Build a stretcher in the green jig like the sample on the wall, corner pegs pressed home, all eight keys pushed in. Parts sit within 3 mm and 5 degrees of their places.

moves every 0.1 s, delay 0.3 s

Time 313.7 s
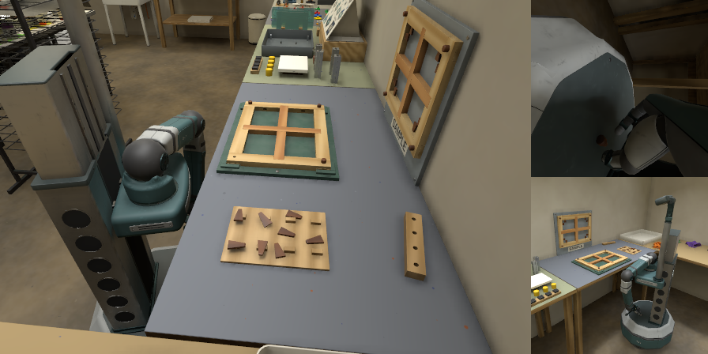C538 R418770448442572461556500417017t515525624i515570626m506544574e432644509

R500503500
hold
hold
hold
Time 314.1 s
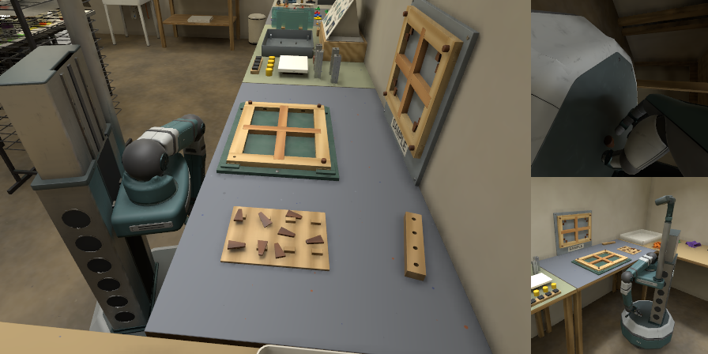C538 R418773448442571461557501418017t515525624i515570626m506544574e433646508

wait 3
Rt500512500i501488500
Rt500504499i500495499
Rt500504500i500495500
Rt500504500i500495500
Rt500503500i500496500
Rt500504500i500495500
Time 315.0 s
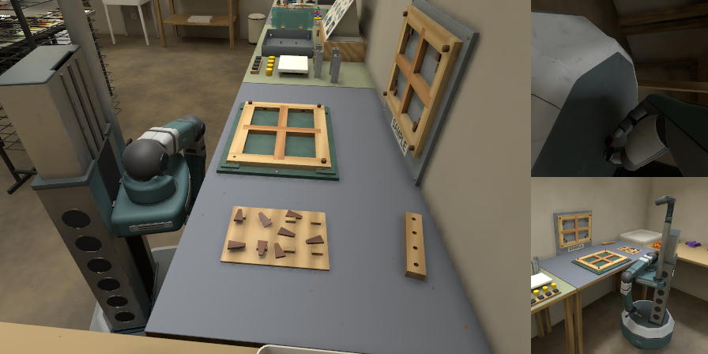C538 R418773448442571461557501418007t515531625i516563626m506544574e433646508

Rt500502499i500496499
Rt500506498i501493498m500500498
R500501500t500505499m500500497
Rt500503499i500497499m500500497
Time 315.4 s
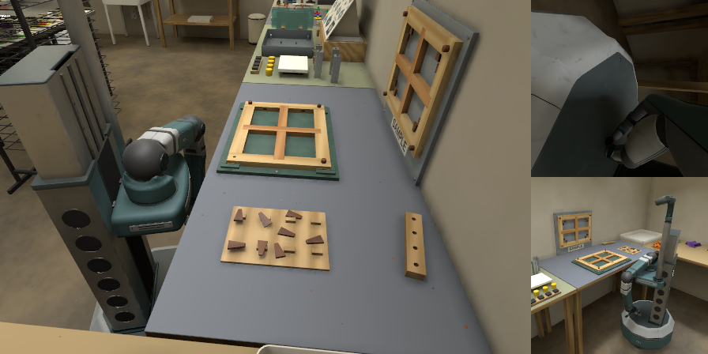C538 R418773448442571461557501418003t515533624i516559626m506544574e433646508

Rm500500497
R500500500t501503499i500497499m500500497
Rt502504499i501496499m500500497
Ri501495498m500500497
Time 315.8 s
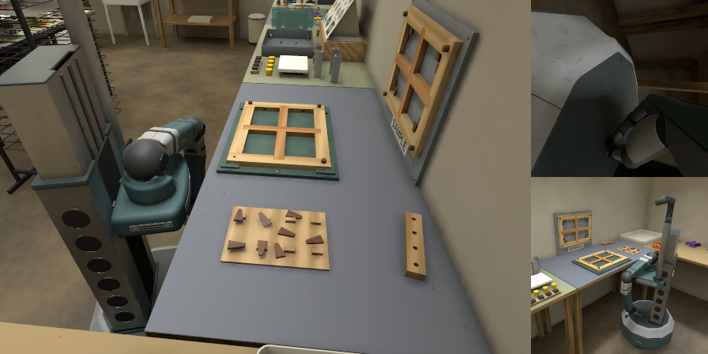C538 R418773448442571461557501418001t514535624i516557625m506544571e433646508

Rm500500497
Rt501505499m500500497
Rt501506499i501495499
Rt501507498i501494498m500501498
Rm500501498
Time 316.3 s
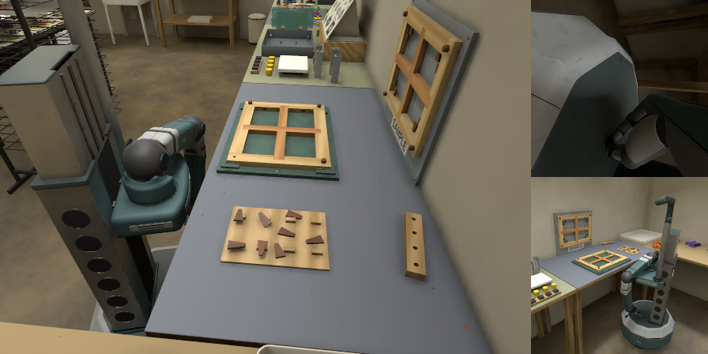C538 R418773448442571461557501418001t515535624i516556625m506544567e433646508

Ri501493498m500501498
hold
hold
R500498500
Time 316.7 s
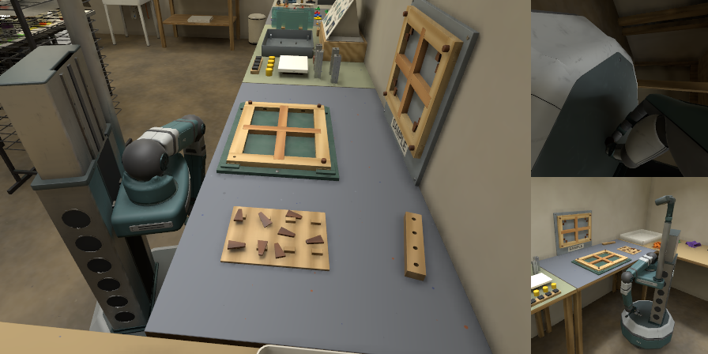C538 R418773448442571461557501418000t515535624i516557625m506545564e433646508

R500496500
R500495500t502504499i500496498
R500495500i500498499m500499501
R500495500t500500501
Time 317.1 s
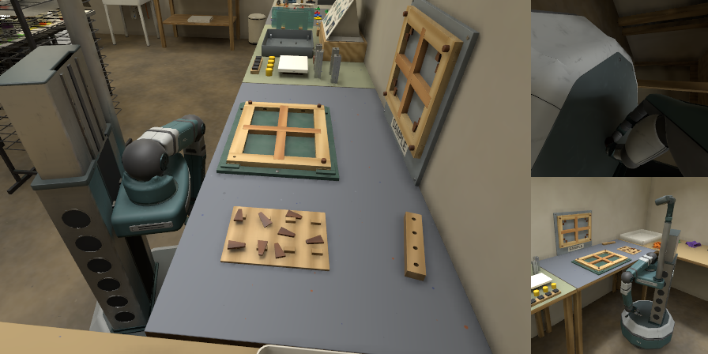C538 R418772448442571461557501418000t515537623i517554625m506545564e433645508

R500495500t500501500
R500496500t499497501i499504501m500499510
Rt499497501i499505502m500499509
hold
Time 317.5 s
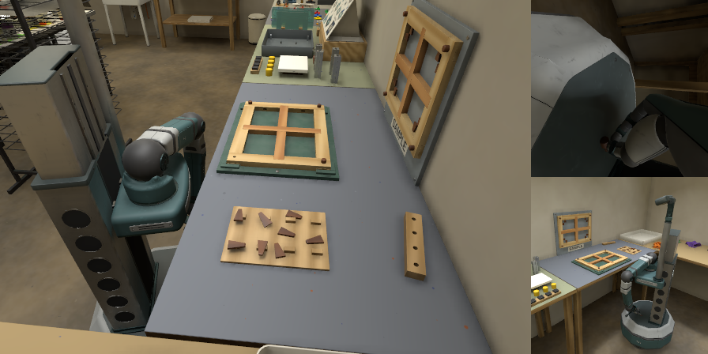C538 R418770448442571461557501418000t516539623i517552624m506544564e433643509

hold
R499498499503501494500m500500501
R497496498506502487500
R496495498508502483500
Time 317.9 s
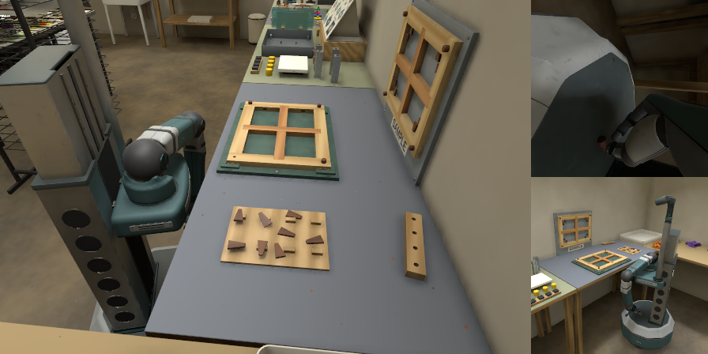C538 R418770448442571461557501418000t515536624i516557626m507543573e433643509

R497497499506502487500
R499498500
R500499500501501499500
hold
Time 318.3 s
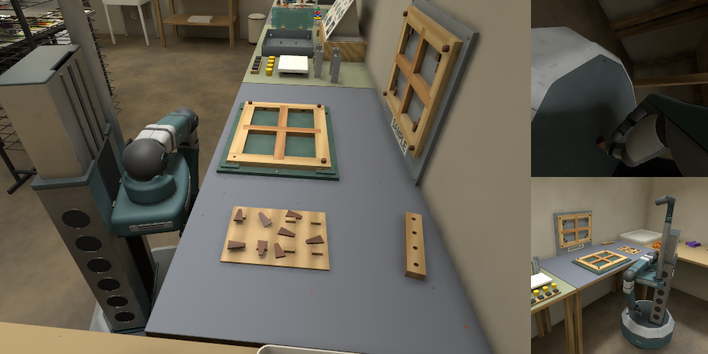C538 R418769448453582467555498416000t515536624i516557626m507543574e425639511

hold
R500500500
Rt500496501i499506501
Rt500484503i499521503
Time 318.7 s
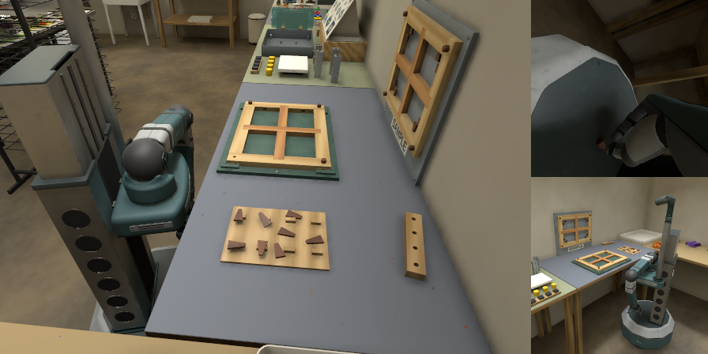C538 R418768448457585470554497416000t515536624i516557626m507543574e422638511

Rt500466502i498531502
Rt501463499i499535498
Rt501471497i500526496
Rt500482497i501516497
Rt500489498i501512497
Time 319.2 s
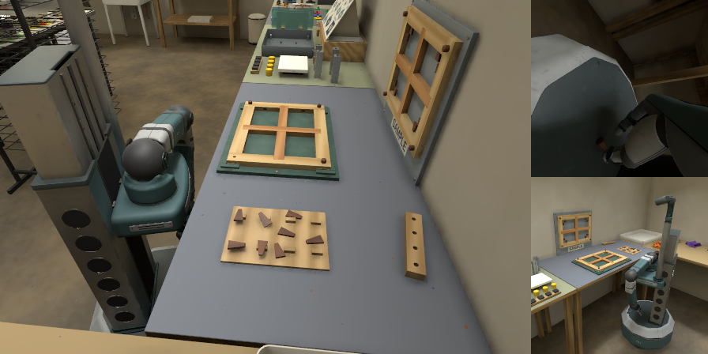C538 R418768448457585470553497416023t515521627i514576629m507543574e423638511

hold
hold
hold
Rt500499500
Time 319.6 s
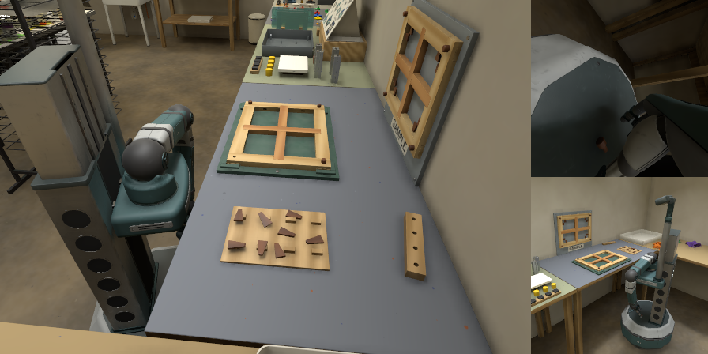C538 R418768448457585470553497416067t515491624i515602625m507543574e423638511

R499500500501500499500t500515501i500490501
R498500499503500496500t500516501i500489502
R497499498504500494500t500512501i500486500
R497499498504500494500t500507500i500487491
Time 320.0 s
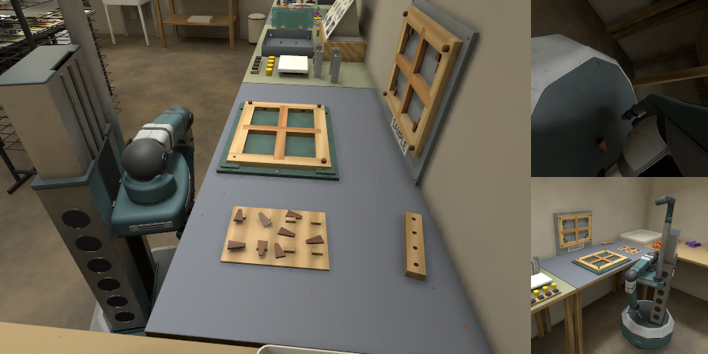C538 R418769448458586470554497416069t515489623i515603624m507543574e422638511

R497499499504500494500t500502499i500488488
R497500499505500494500i501489484
R497500498505500495500t500504494i501490489
R497499498505500495500t500509487i501490494
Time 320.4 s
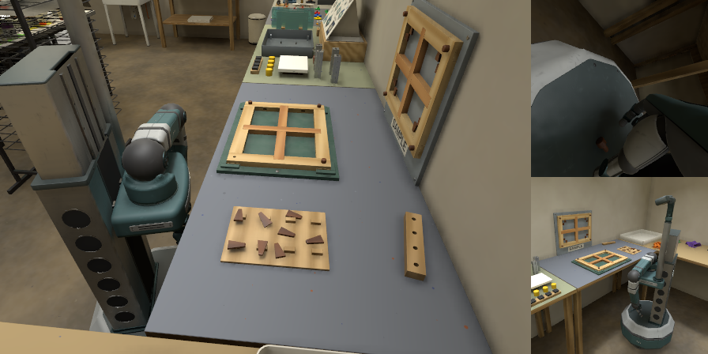C538 R417768447466591475554497416044t515504625i515583618m507543574e414636511

R497499498505500495500t501511483i501492499
R497500498505500495500t501510486
R498500498504500496500t501509493
Rt501509498
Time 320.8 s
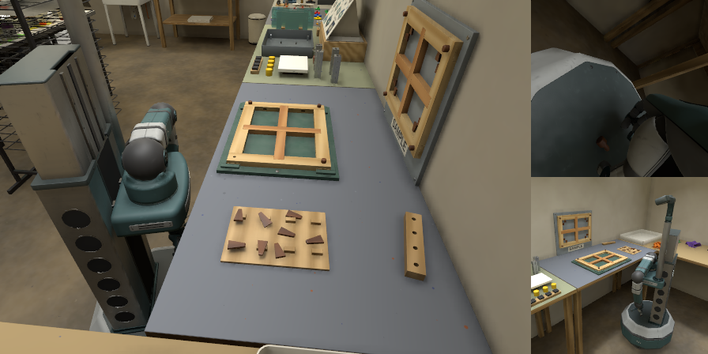C538 R416768447474595482554499416029t516513614i517571608m507543574e406635510

Rt500504499i501494498m500500499
Rt500499500i500499500m500500501
Rt500502500i500501500
Rt501508498i501495498m500500499
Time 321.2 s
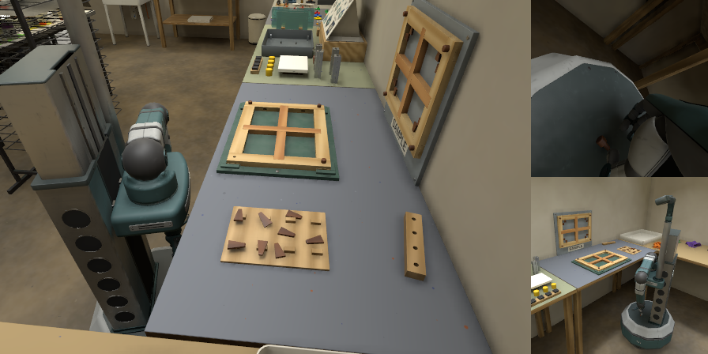C538 R416769447477596485554500416017t517523607i517568608m507543574e402635509

Rt500503500i500501500m500501500
hold
R500501500i499504501m500500501
R499503500t500499500
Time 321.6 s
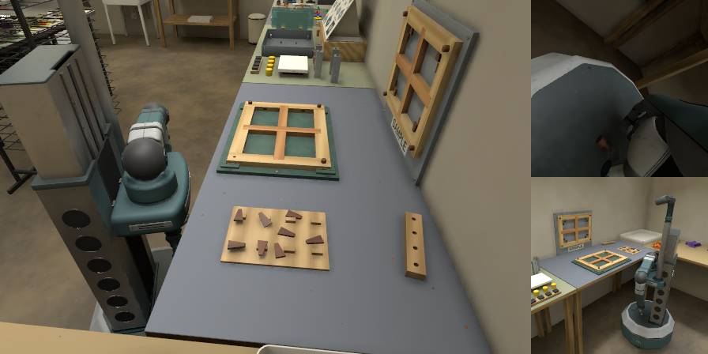C538 R416769447477596485554500416011t517527606i518564606m507543573e402635509

R499504500
R500505500
R500505500
R500505500
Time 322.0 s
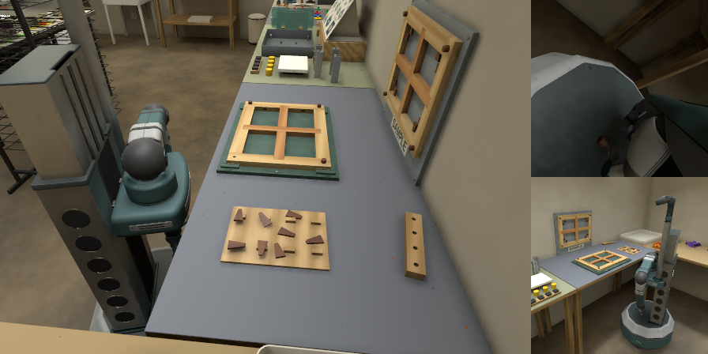C538 R415770447477596485554500416016t517525606i517568608m507544574e401636509

R499504500
hold
hold
hold
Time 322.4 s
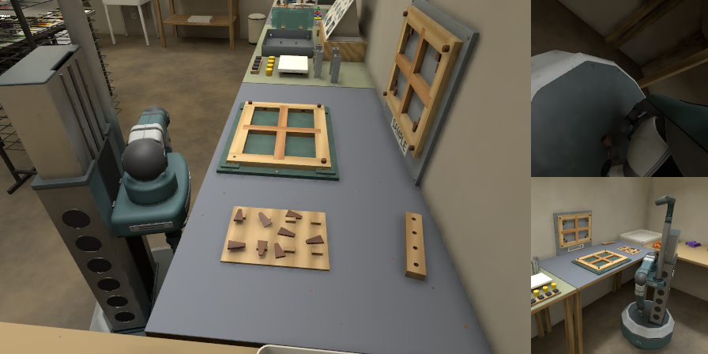C538 R415772447477596485554500416016t517525606i517568608m507543574e402638509

R500503500
R500506500
R500507500
R500507500
R500506500
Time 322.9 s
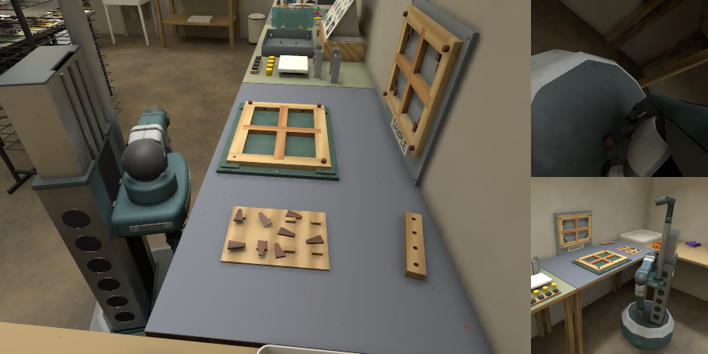C538 R416773447477596485554500416016t517525606i517568608m507543574e402640509

R500505500
R500505500
R500505500
hold
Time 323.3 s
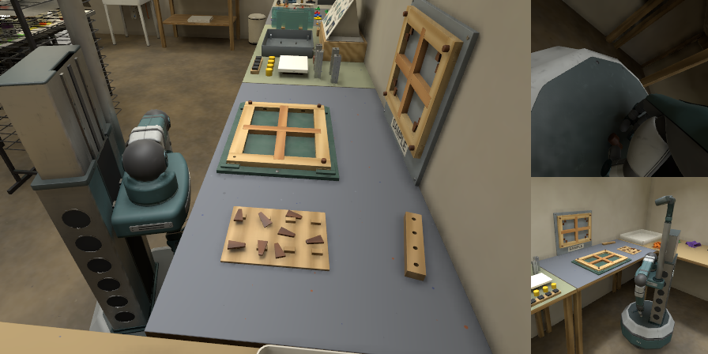C538 R416776447477596485554500416016t517525606i517568608m507543574e402642508

hold
hold
Rt501505500i501495500
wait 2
Ri500495500
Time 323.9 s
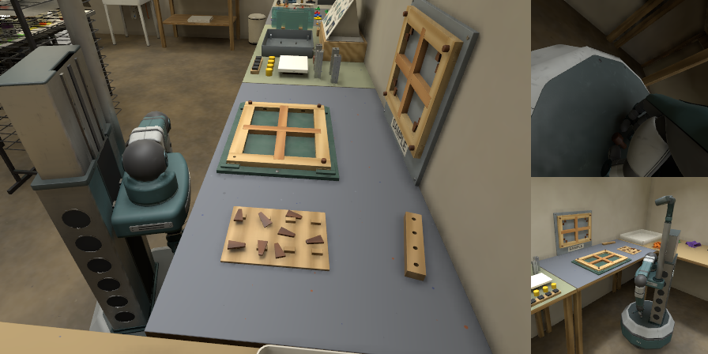C538 R416777447477596485554500416015t517525606i517568608m507543574e402643508

Rt500501500i500495500
Rt499497500i500495500
Ri500495500
Ri501495500
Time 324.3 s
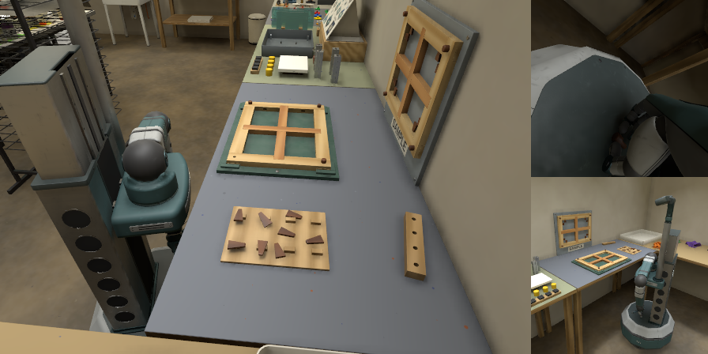C538 R416777447477596485554500416007t518530606i518562608m507543574e402643508

Ri501495500
Rt500499500i500495500
Rt501501500i500499500
Rt500504499i500498499m500500498
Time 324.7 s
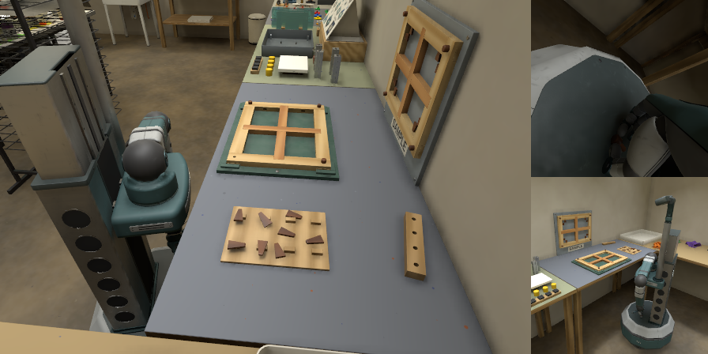C538 R416777447477596485554500416007t517528606i519556608m507543574e402643508

Rt501505499i501498498m500500497
Ri501496498m500500497
Rm500500497
Rm500500497
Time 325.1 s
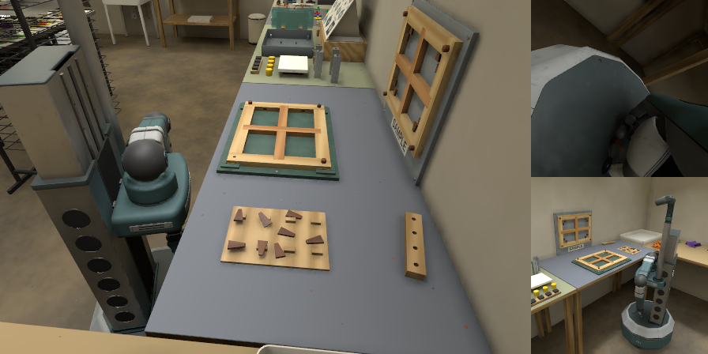C538 R416777447477596485554500416005t517529607i519554608m507543573e402643508

Rm500500497
hold
Rt500502498m500500497
hold
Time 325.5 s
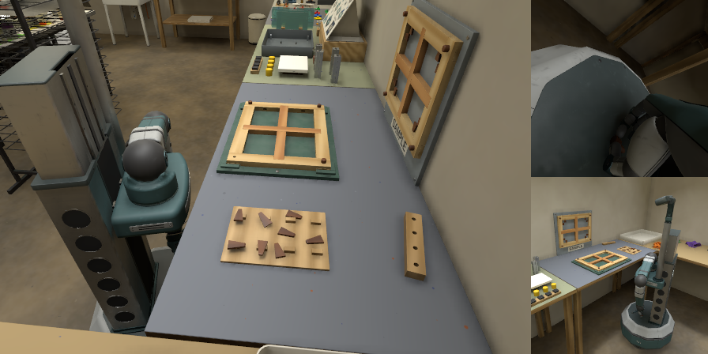C538 R415777447477596485554500416004t518530607i519555609m507544569e402643508

hold
Rm500501498
hold
hold
R500498500
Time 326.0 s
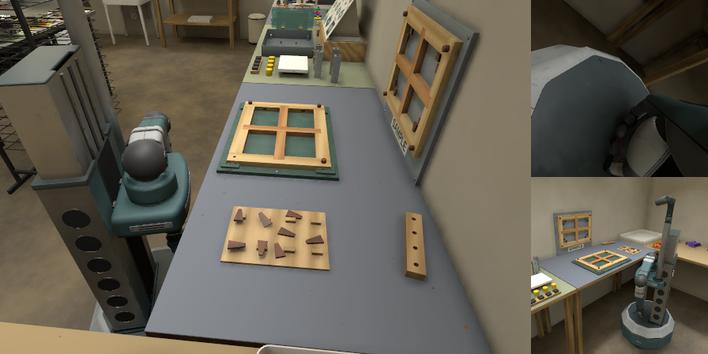C538 R415777447477596485554500416005t518530607i519555609m507544565e402643508

R500495500
R500493500
R500492500
R500493500
R500494499
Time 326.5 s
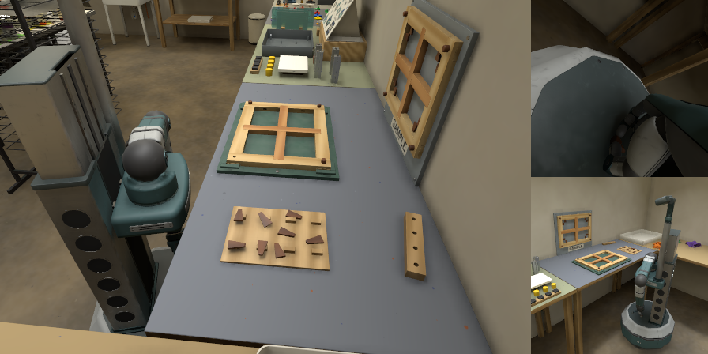C538 R416775447477596485554500416005t518530607i519555609m507545565e402641508

R500496500
hold
R500500500
hold
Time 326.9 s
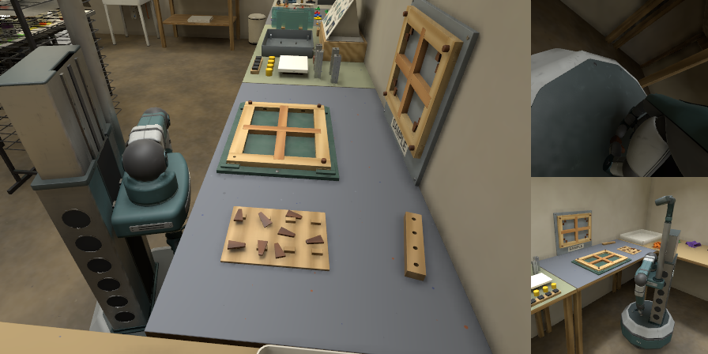C538 R416773447477596485554500416005t518530607i519555609m507545565e402639509

hold
R500498500
R500495500e499495500
R500492500e499492499
R500489500e499489499
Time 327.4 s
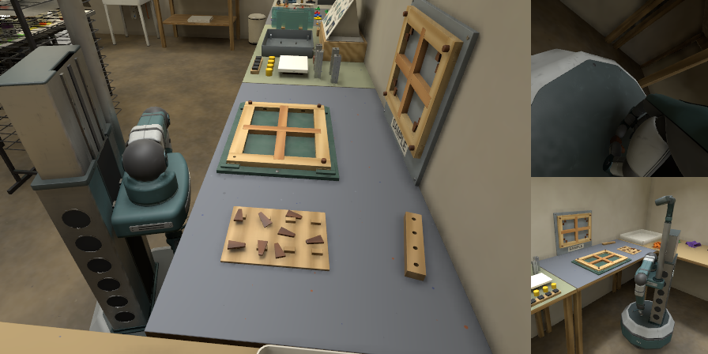C538 R416772447477596485554500416005t518530607i519555609m507545565e402639509

R500486500e500486500
R500483500e500483500
R500479500e500479500
R500476500e499476500
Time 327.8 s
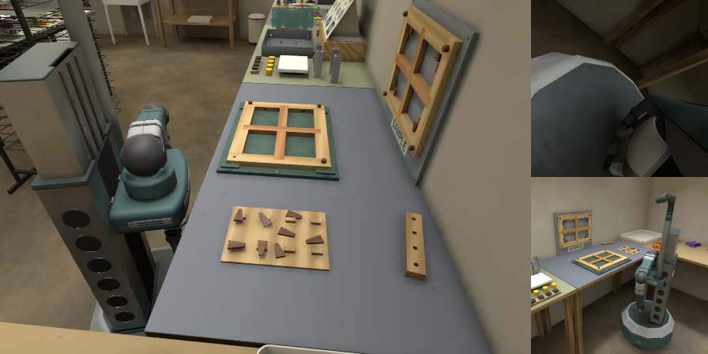C538 R415768447477596485554500416005t518530607i519555609m507545565e402634509

R500474500e499474500
R500473500e499473501
R500478499e500478500
R500479500e500480500
